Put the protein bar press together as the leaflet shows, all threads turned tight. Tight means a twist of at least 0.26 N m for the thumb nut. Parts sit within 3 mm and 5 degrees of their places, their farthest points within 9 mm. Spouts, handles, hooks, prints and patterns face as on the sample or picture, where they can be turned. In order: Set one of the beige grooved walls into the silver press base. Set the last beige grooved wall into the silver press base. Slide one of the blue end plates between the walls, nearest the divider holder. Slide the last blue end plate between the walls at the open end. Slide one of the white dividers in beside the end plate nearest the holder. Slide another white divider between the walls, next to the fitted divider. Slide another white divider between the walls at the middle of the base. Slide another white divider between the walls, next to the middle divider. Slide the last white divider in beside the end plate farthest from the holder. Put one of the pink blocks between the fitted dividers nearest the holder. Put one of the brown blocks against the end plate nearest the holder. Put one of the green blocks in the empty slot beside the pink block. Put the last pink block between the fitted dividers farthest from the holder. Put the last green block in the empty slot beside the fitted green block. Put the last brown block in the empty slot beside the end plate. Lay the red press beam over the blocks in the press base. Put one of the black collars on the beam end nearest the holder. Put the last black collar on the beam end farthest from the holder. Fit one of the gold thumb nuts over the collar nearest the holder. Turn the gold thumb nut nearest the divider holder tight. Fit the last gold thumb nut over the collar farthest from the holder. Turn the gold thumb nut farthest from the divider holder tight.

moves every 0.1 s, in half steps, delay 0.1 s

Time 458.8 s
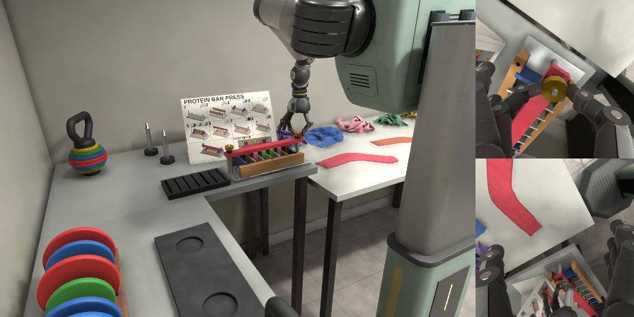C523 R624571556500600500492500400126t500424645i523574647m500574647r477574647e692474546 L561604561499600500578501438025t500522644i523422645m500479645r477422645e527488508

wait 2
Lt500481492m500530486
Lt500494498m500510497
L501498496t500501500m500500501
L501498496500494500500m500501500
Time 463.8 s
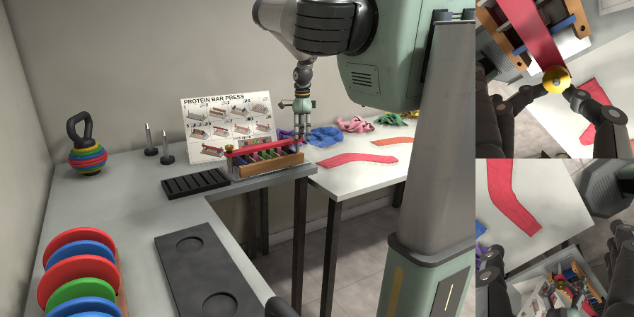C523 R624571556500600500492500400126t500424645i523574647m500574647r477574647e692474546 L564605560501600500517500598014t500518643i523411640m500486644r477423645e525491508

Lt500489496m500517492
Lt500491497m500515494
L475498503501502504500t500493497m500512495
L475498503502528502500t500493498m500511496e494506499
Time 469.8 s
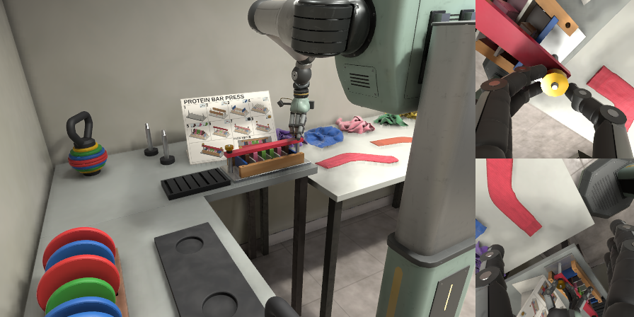C523 R624571556500600500492500400126t500424645i523574647m500574647r477574647e692474546 L563604560500600500546500589023t500520645i523482647m500479646r477402633e523494507

L497498495500522500500t500469483i500526488m500526489r500505504
L497498493500538500500r500505504
L497498493500530500500i500525489r500506504
L497498495502514500500r500504502
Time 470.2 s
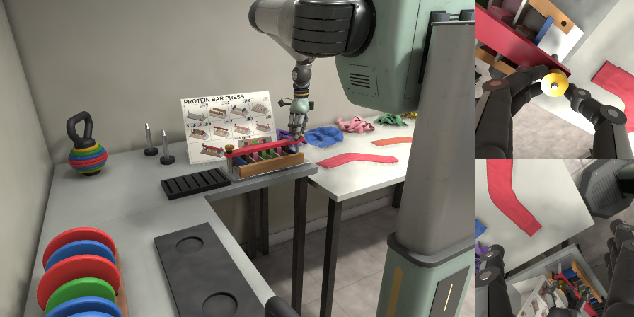C523 R624571556500600500492500400126t500424645i523574647m500574647r477574647e692474546 L563605559500600500558500581021t500520644i523483646m500481646r477407637e524493507

hold
Lr500504502
L496498497500502500500r500507504
L496498497500500500500
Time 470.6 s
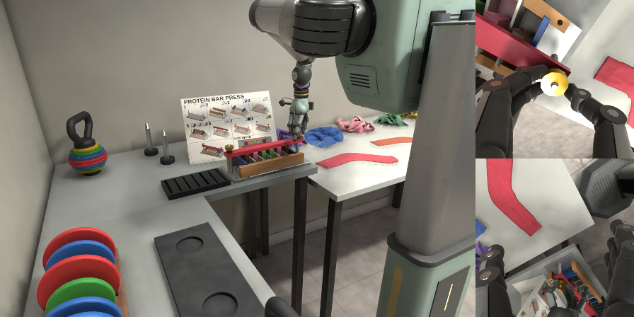C523 R624571556500600500492500400126t500424645i523574647m500574647r477574647e692474546 L563605559500600500561500579021t500520644i523483646m500481646r477412640e524492507

L496498497500496500500t500476489i500520492m500519493r500504502
Lt500492497i500507498m500507498r500498499
Lt500501500i500499500m500500501r500495497
Lm500499500
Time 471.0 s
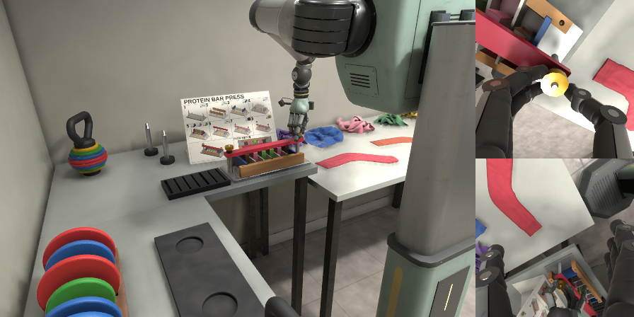C523 R624571556500600500492500400126t500424645i523574647m500574647r477574647e692474546 L563605559500600500558500581022t500520645i523483646m500480646r477418643e524493508

Li500499500
Lt500500499i500499500m500499500
Lt500502500i500497500m500498500
Lt500506500i500491500m500493500r500495497
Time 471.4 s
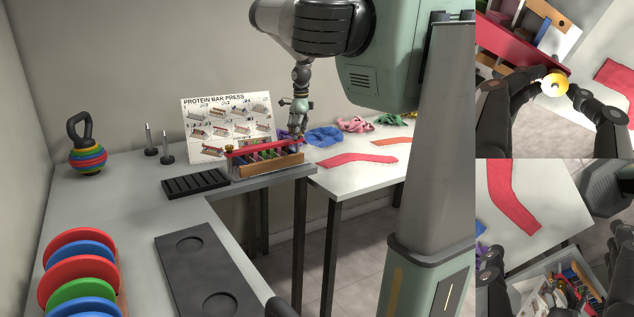C523 R624571556500600500492500400126t500424645i523574647m500574647r477574647e692474546 L563604559500600500559500580027t500523645i523481647m500478647r477413640e524493507

Lt500511500i500489500m500489499r500490493
Lt500511500i500489500m500489500r500488492
Lt500507500m500495500r500490493
Li500497500r500494495
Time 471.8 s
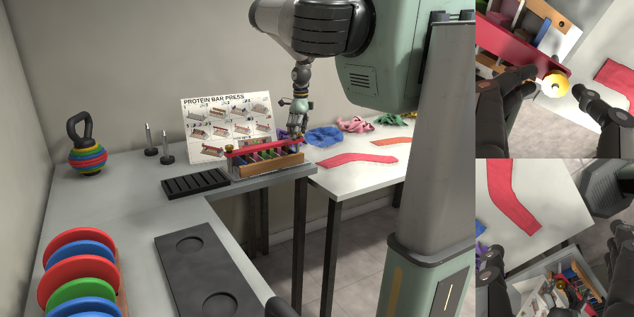C523 R624571556500600500492500400126t500424645i523574647m500574647r477574647e692474546 L562605559500600500560500580047t500532645i523470647m500467646r477402633e524493507

L501492496t500497500i500503500m500504500r500497497
L499480496i500503500m500502500
L499464496t500498500i500501500m500501500r500496496
L499444496t500508501i500491501m500491501r500496496
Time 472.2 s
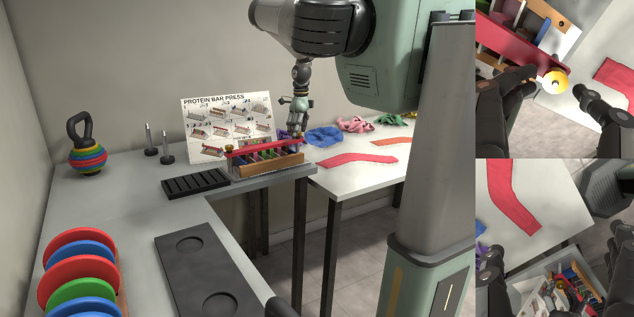C523 R624571556500600500492500400126t500424645i523574647m500574647r477574647e692474546 L562602559500600500560500580045t500532645i523470647m500469647r477401633e523492507

L500428498t500519500i500481500m500482500
L499418496t500522500i500479500m500480500
L499414496i500485499
L499414496
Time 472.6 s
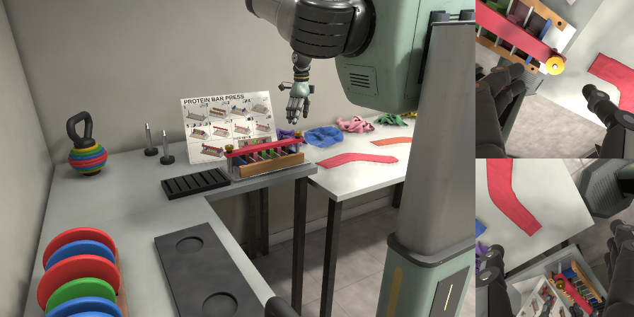C523 R624571556500600500492500400126t500424645i523574647m500574647r477574647e692474546 L562586559500600500560500580078t500548646i523452647m500452647r477401633e521482505

L501428496
L501448496
L498472498
L498488498
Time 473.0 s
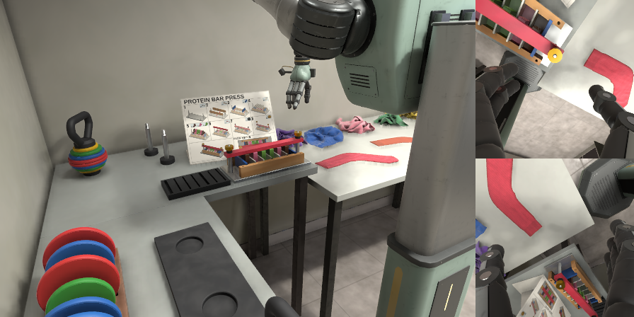C523 R624571556500600500492500400126t500424645i523574647m500574647r477574647e692474546 L563573559500600500560500580088t500554645i523447647m500448647r477401633e521473502

hold
hold
hold
hold
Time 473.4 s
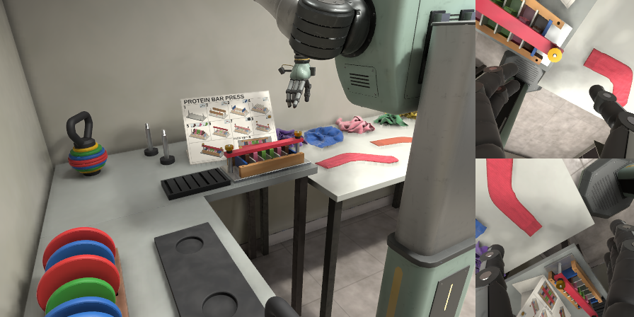C523 R624571556500600500492500400126t500424645i523574647m500574647r477574647e692474546 L562572559500600500560500580089t500554645i523447647m500448647r477401633e521472502

hold
hold
hold
hold
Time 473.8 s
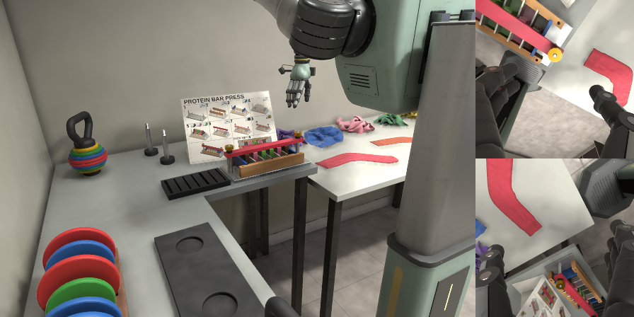C523 R624571556500600500492500400126t500424645i523574647m500574647r477574647e692474546 L562572559500600500560500580089t500554645i523447647m500448647r477401633e521472502

done
